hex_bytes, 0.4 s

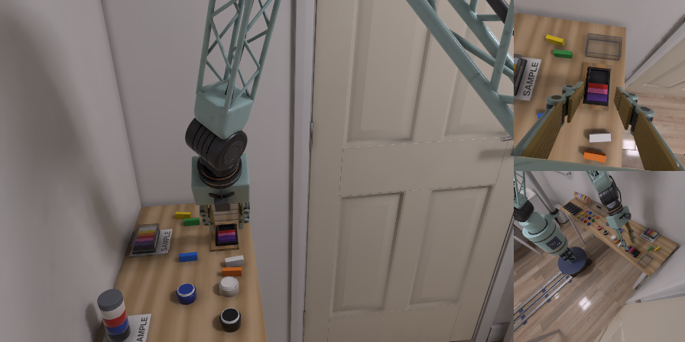R -95 536 801, -4 86 51, 100 0 8, 62. Camera 618, -1 44 90, 100 3 0

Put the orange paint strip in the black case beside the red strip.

49086061A7C27CA86AA52
